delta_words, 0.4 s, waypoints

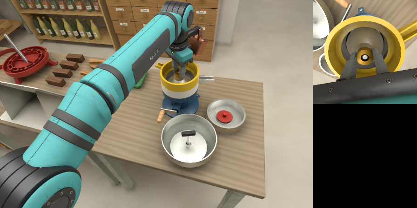R 27 516 564, 0 100 0, -51 0 86, 33. Camera 721, -9 78 62, 99 12 0

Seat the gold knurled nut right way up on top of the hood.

R right 0 cw 5 close 33
